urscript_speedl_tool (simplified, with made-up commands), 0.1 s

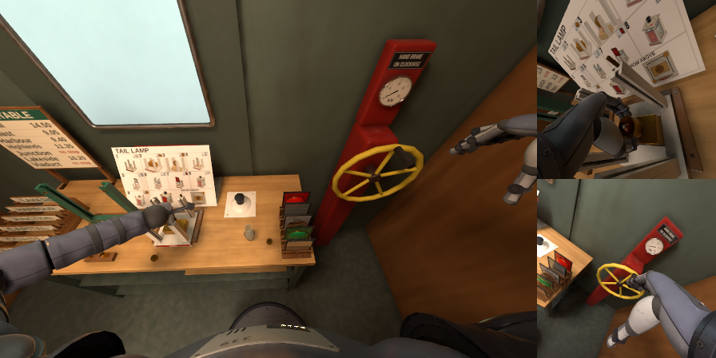R 387 237 221, 0 100 0, -5 0 100, 96, tips 15 -12 123, 21 106 124, 4 106 125, -13 107 122, -28 104 102. L -405 684 351, -12 99 -7, 47 0 -88, 39, tips 15 -18 124, 23 -72 125, 6 -72 125, -10 -40 65, -21 -39 59. Base. Camera 769, 0 76 65, 100 0 0

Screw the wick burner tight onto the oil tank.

right: speedl(in_tool([0.000, 0.000, 0.000, 0.00, 0.00, 0.00]), a=5)
right: rq_move(0)
right: set_thumb([0.000, 0.000, 0.000])
right: set_index([0.000, 0.000, 0.000])
right: set_middle([0.000, 0.000, 0.000])
right: set_ring([0.000, 0.000, 0.000])
right: set_little([0.000, 0.000, 0.000])
left: speedl(in_tool([0.004, 0.003, -0.001, 0.25, 0.00, 1.86]), a=5)
left: rq_move(193)
left: set_thumb([-0.004, -0.012, -0.001])
left: set_index([0.000, 0.000, 0.000])
left: set_middle([0.000, 0.000, 0.000])
left: set_ring([0.000, -0.004, -0.016])
left: set_little([0.005, -0.009, -0.015])
set_base([0.000, 0.000, 0.00])
